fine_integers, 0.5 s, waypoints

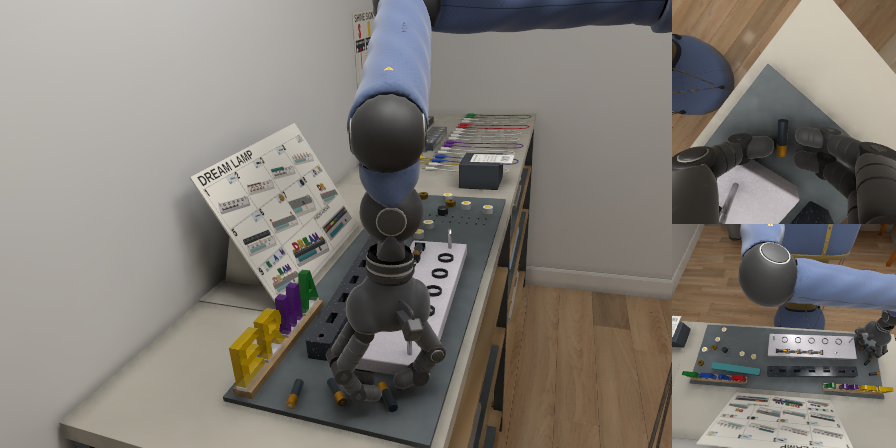R 568 281 889, 6 5 -100, 81 58 8, 23, tips 0 -23 159, 15 22 160, -15 22 160. Base. Camera 372 836 1392, 37 -84 -39, -92 -37 -9
56804,28069,88933,14149,27655,1176,2293,0,-2330,15900,1517,2209,16005,-1517,2219,16028,0,0,0

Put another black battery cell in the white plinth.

56842,28100,87523,14156,27670,1170,2103,0,-2083,15899,1517,2012,16001,-1517,2024,16023,-1,-6,-5
